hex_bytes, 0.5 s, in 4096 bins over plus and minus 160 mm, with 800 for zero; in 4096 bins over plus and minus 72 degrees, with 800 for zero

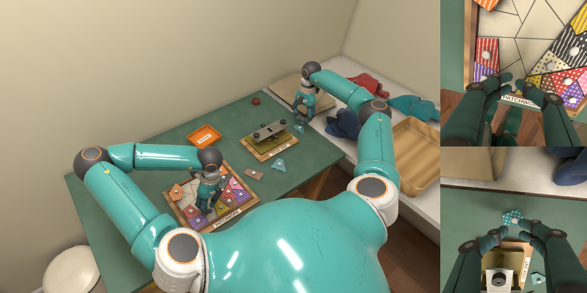R 347 821 926, 3 100 -4, 67 -5 -74, 16, tips 0 -17 145, 12 16 146, -12 16 147. L -42 835 504, -4 100 -4, 70 5 72, 4, tips 0 11 145, 12 -10 147, -12 -10 146. Base. Camera 882, -1 73 68, 100 1 0

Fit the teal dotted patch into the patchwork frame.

800800800800800800DE980080080080080080080080080086E7D86FD8017FD7D4E068008507F88007AF7FD8007B07F9800800800
